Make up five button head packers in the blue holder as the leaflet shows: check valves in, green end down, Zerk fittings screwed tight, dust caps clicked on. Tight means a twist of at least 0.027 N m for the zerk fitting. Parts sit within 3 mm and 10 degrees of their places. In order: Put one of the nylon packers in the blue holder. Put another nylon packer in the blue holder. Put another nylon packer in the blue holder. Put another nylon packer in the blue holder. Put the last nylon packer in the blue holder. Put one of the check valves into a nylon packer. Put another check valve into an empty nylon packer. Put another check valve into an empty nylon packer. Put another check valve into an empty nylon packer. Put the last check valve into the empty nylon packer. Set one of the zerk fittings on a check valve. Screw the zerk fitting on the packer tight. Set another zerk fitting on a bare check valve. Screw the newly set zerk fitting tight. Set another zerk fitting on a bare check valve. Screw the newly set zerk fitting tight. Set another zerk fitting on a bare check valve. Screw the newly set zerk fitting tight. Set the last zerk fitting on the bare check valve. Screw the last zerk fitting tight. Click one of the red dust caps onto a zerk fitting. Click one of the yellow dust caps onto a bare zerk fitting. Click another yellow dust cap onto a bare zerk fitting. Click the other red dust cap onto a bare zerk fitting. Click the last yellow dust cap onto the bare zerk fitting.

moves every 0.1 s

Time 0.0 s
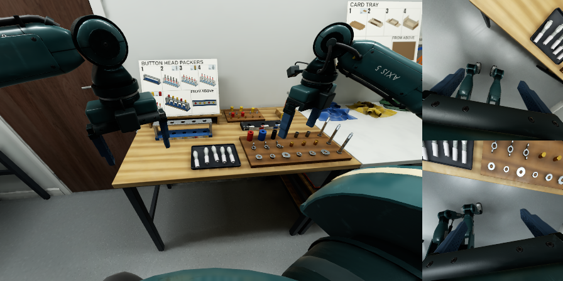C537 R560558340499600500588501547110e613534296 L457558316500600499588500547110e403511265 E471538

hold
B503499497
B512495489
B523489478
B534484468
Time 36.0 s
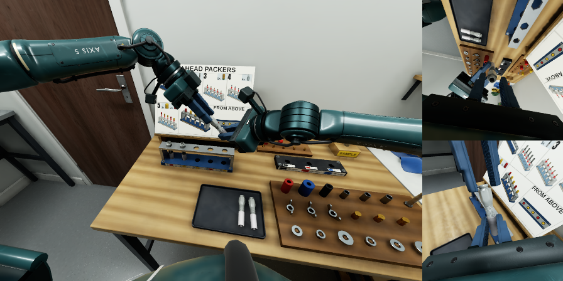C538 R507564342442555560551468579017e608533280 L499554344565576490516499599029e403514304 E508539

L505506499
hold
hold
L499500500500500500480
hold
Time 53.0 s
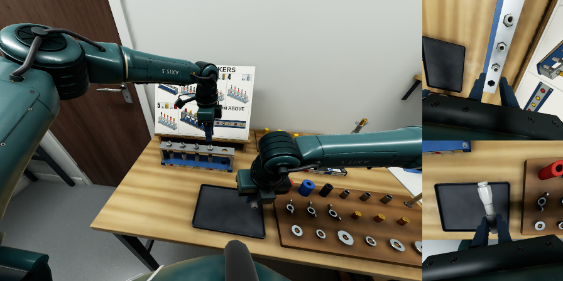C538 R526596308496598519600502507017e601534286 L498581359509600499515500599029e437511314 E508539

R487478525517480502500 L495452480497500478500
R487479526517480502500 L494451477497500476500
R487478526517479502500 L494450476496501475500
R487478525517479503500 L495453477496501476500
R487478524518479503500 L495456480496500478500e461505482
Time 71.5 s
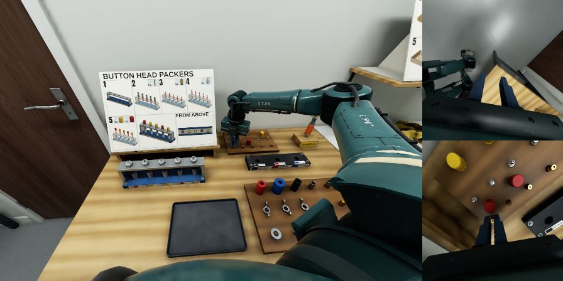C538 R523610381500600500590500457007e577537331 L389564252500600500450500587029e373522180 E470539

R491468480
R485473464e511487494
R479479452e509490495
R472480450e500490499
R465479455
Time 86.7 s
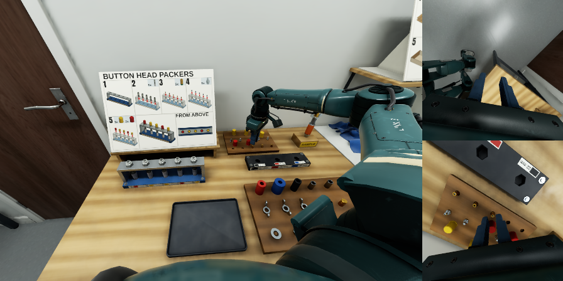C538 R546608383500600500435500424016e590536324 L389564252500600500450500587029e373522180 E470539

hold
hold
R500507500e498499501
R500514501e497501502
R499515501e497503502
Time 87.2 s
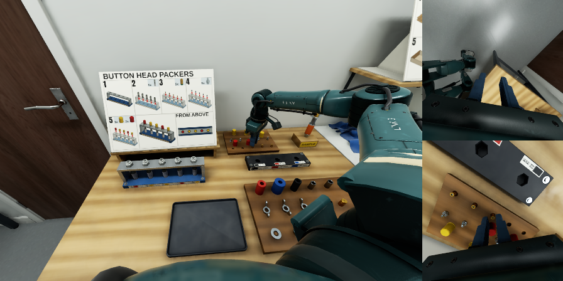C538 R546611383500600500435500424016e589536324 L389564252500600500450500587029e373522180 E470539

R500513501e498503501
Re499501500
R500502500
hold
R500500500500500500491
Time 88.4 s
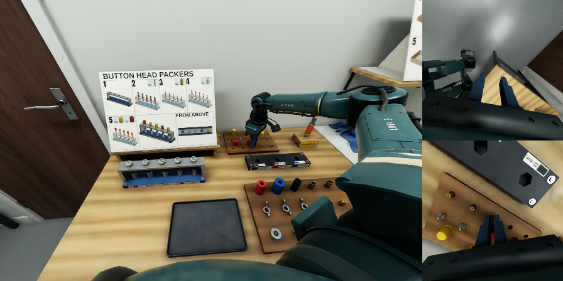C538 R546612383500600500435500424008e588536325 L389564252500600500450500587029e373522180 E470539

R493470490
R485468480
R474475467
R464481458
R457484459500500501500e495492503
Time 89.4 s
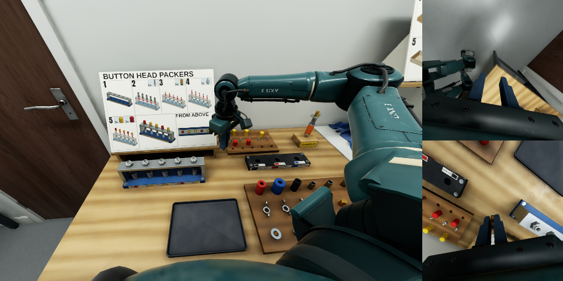C538 R506588352500600501435500424008e578526330 L389564252500600500450500587029e373522180 E470539

R443489481e451488516
R440496483e445492514
R438501485e441494510
R438503488
R441503491501500501500
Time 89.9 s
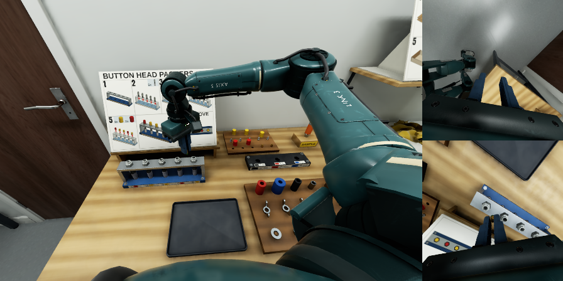C538 R473585343501600500435500424008e548522336 L389564252500600500450500587029e373522180 E470539

R448503493
R461502496
R472501497
R486501499
hold
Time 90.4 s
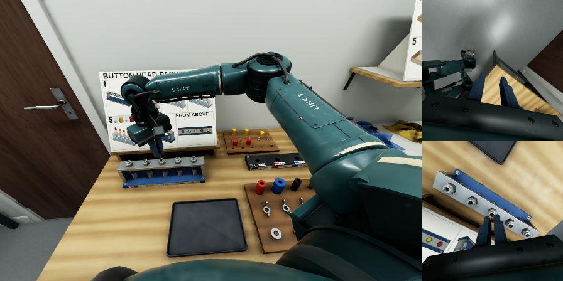C538 R454587341500600500435500424008e529523335 L389564252500600500450500587029e373522180 E470539

hold
hold
R500504502
R501508504
R501511503
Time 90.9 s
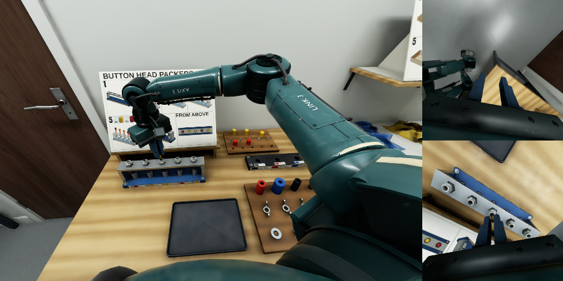C538 R454588342500600500435500424008e529524335 L389564252500600500450500587029e373522180 E470539

R500511501
R500510500
R500508500
R500505500
hold
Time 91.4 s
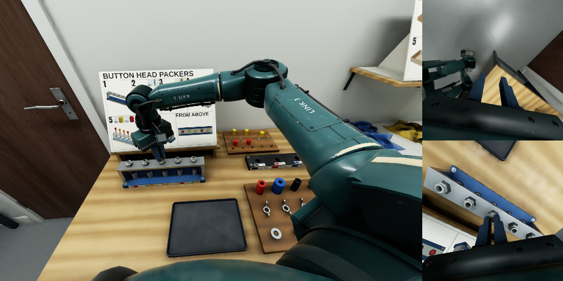C538 R454593342500600500435500424008e529526336 L389564252500600500450500587029e373522180 E470539

hold
hold
R500500500500500500505
hold
hold
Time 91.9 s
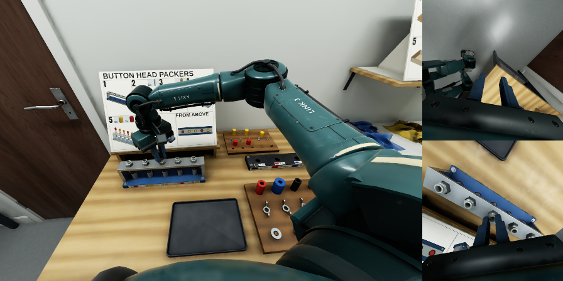C538 R454593342500600500435500424013e529526336 L389564252500600500450500587029e373522180 E470539

hold
R503495500500500500503
R507486501
R521484504
R542490507
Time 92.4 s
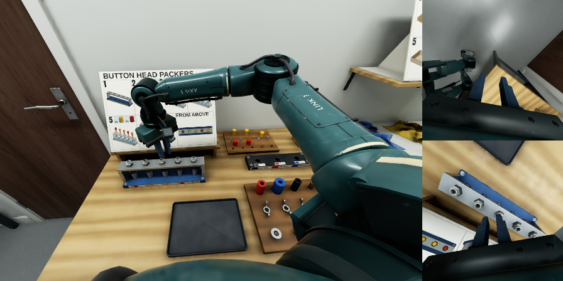C538 R461588343500600500435500424016e534524336 L389564252500600500450500587029e373522180 E470539

R558497510
R564499512
R564499513499500499500e560499494
R565499515
R564500517
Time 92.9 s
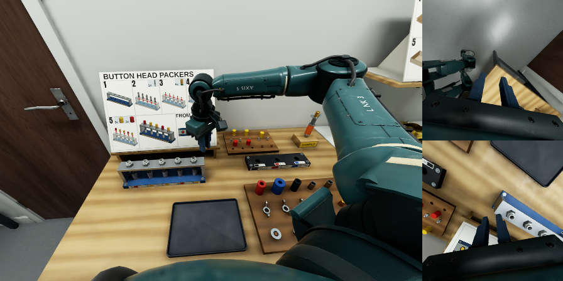C538 R496588350500600501435500424016e566524334 L389564252500600500450500587029e373522180 E470539

R562501519
R561504520499500499500
R560511521
R558516524
R557518527
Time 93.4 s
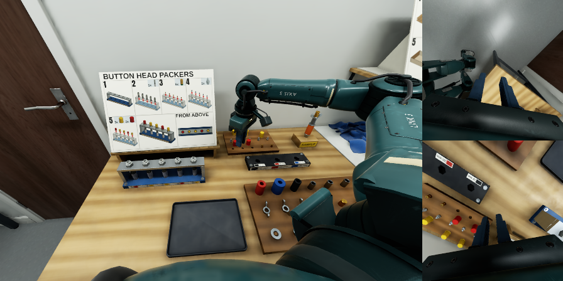C538 R529593363500600500435500424016e591531323 L389564252500600500450500587029e373522180 E470539

R555517529
R554516533500500500500e513504489
R548516535
R541516537
R529518530500500499500
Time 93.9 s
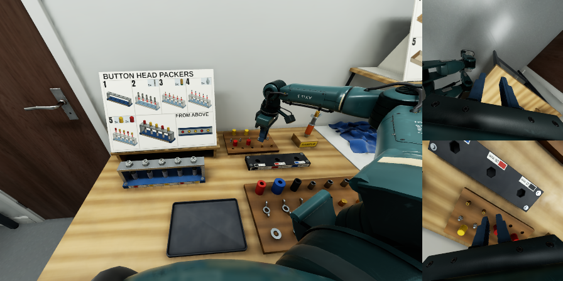C538 R554601379499600500435500424016e596534318 L389564252500600500450500587029e373522180 E470539

R515520517
R505516507
R501508502
hold
hold
hold
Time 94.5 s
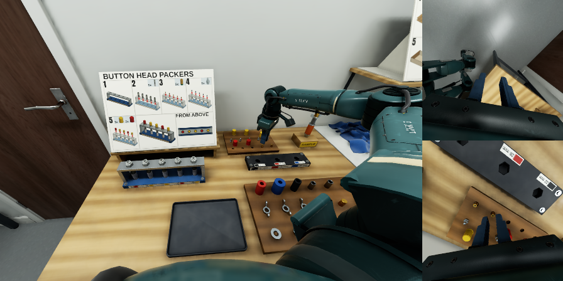C538 R558608384500600500435500424016e594536320 L389564252500600500450500587029e373522180 E470539

hold
R499507501
R499513501
R499515500
R500513500
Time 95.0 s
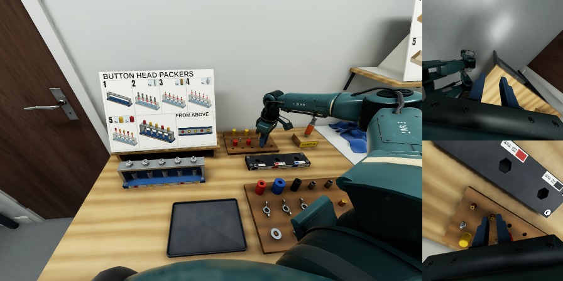C538 R558613384500600500435500424016e593537321 L389564252500600500450500587029e373522180 E470539

R500507500
R500502500
hold
R500500500500500500491
hold
hold
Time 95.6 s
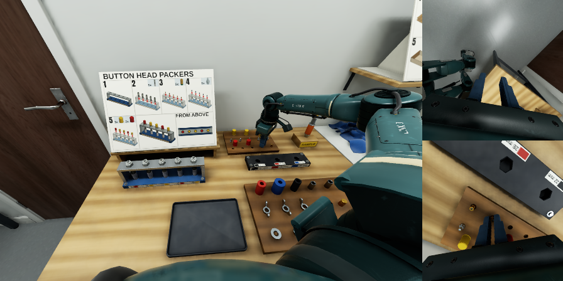C538 R558614384500600500435500424008e593537321 L389564252500600500450500587029e373522180 E470539

hold
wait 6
R500490499
R498480499
R492471495
R484467489
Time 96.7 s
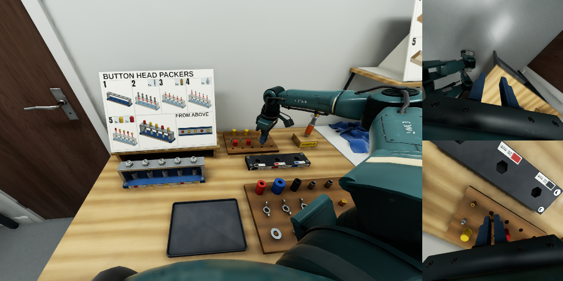C538 R556606383500600500435500424008e594536320 L389564252500600500450500587029e373522180 E470539

R470471480
R457479472e497492502
R451482470500500500500e491489506
R449482470
R449482470
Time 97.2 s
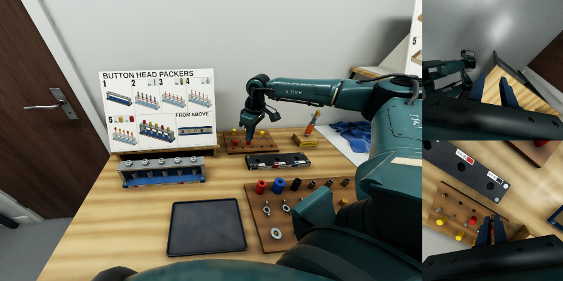C538 R534593369500600501435501424008e592530322 L389564252500600500450500587029e373522180 E470539

R449482472
R447482474
R447485475500500501500
R446492476e463487516
R445499477500500500500
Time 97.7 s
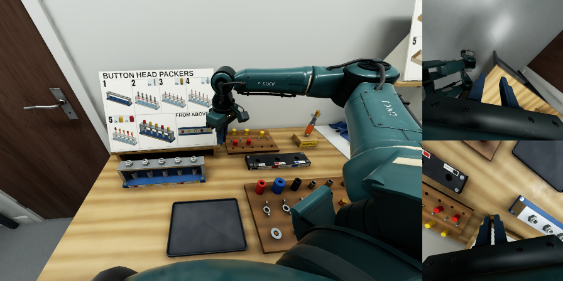C538 R504585354500600500435500424008e576525330 L389564252500600500450500587029e373522180 E470539

R443502479
R443504480
R446503483
R452502486
R462501490501500501500e464496501
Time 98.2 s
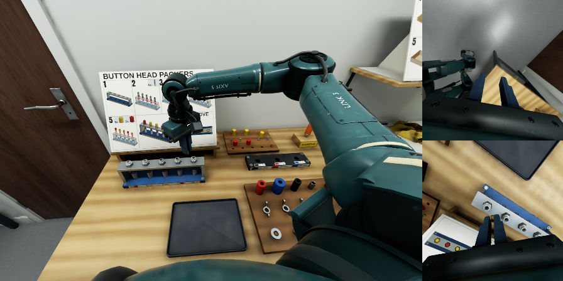C538 R475586344501600500435500424008e549523337 L389564252500600500450500587029e373522180 E470539

R475501494
R488501497
R497501499
hold
hold
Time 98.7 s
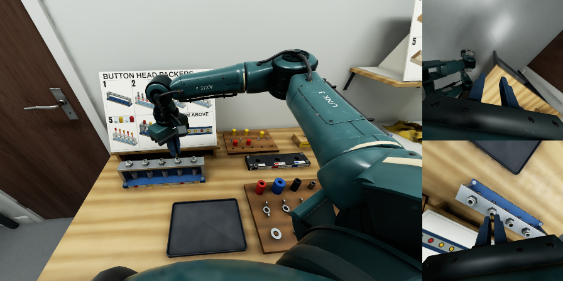C538 R468587342500600500435500424008e542522337 L389564252500600500450500587029e373522180 E470539

R500504501
R500508502
R501511502
R500510501
R500510500
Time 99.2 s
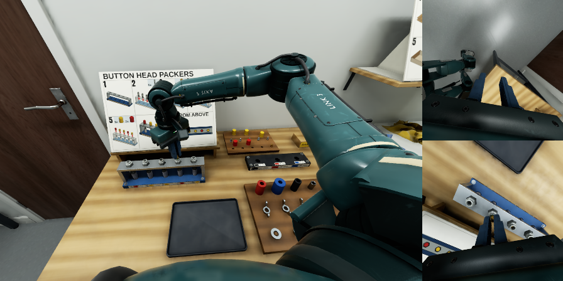C538 R468591343500600500435500424008e542524337 L389564252500600500450500587029e373522180 E470539

R500509500
hold
R500501500
hold
hold
R500500500500500500506
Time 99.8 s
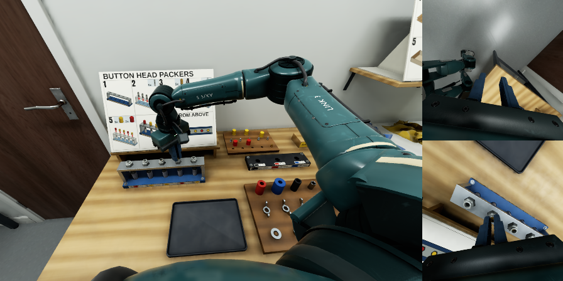C538 R468593343500600500435500424008e542525337 L389564252500600500450500587029e373522180 E470539

hold
hold
hold
R502495501
R506487502
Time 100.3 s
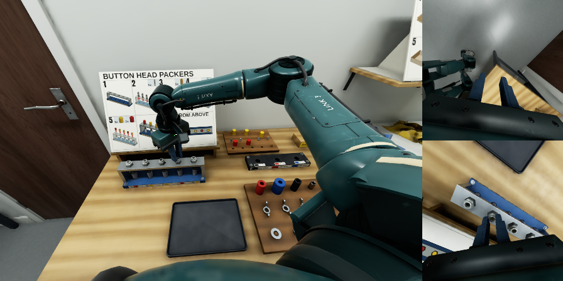C538 R468592343500600500435500424014e542525337 L389564252500600500450500587029e373522180 E470539

R520485506
R539490513499500500505
R553496518
R559499521
R559500521
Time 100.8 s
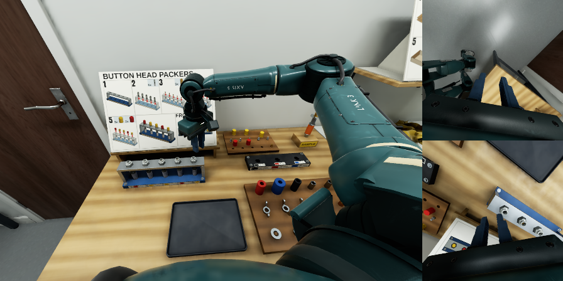C538 R490588351499600500435500424019e564525335 L389564252500600500450500587029e373522180 E470539

R559499522e547503485
R560499523
R559500523
R558504524499500499503
R556509525
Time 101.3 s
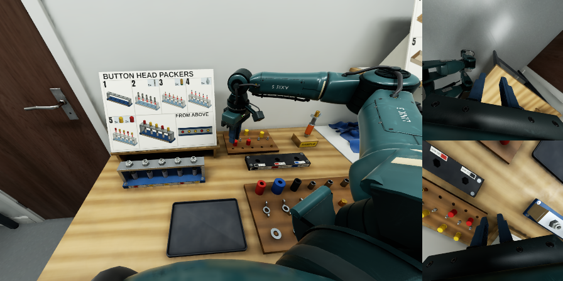C538 R523588363500600500435500424022e587529325 L389564252500600500450500587029e373522180 E470539

R556514524500500500494
R555517524500500500500
R556518526
R555518527
R552518526500500499500e505503495
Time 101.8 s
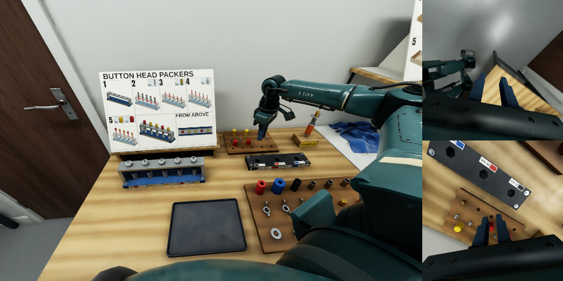C538 R553597377499600500435499424016e598534317 L389564252500600500450500587029e373522180 E470539

R547519523e501501499
R534519518
R519521510
R506516503
hold
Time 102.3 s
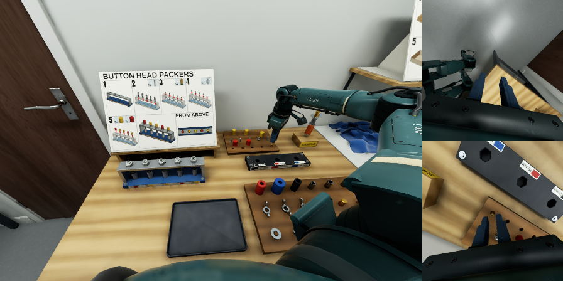C538 R569607385500600500435500424016e597536317 L389564252500600500450500587029e373522180 E470539

R499501500
hold
hold
R500507501
R500513501
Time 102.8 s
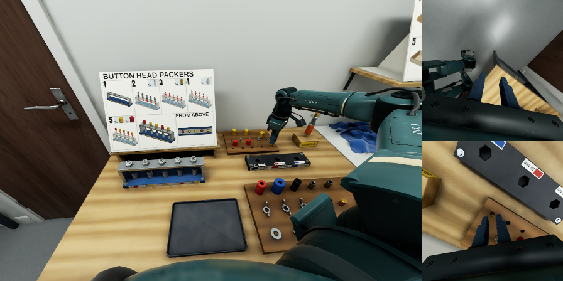C538 R569610385500600500435500424016e597536318 L389564252500600500450500587029e373522180 E470539

R500514501
R500511501
R500507500
hold
hold
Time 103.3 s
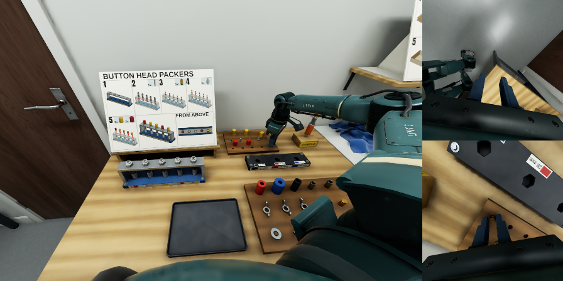C538 R569614385500600500435500424016e596537319 L389564252500600500450500587029e373522180 E470539

R500499500500500500491
hold
hold
hold
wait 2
R500491500
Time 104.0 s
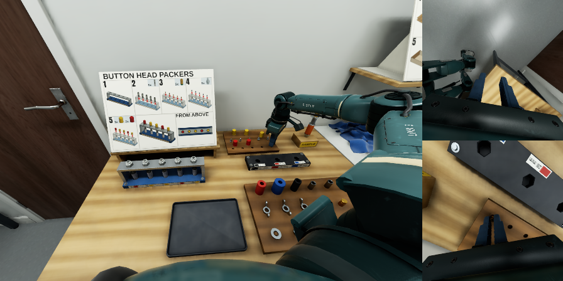C538 R569613385500600500435500424008e596537319 L389564252500600500450500587029e373522180 E470539

R499480500
R493471497
R483467492
R468471485
R455477479
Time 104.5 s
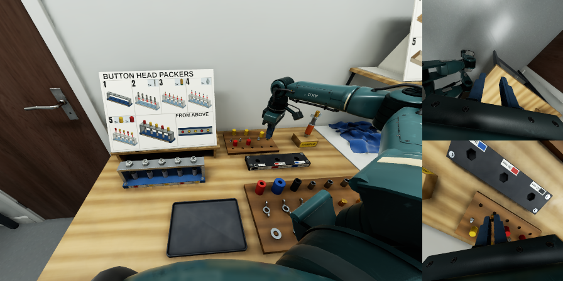C538 R559598381500600500435500424008e598535317 L389564252500600500450500587029e373522180 E470539

R450480476e494490504
R448481476
R447480475
R447481475500500501500
R448483475
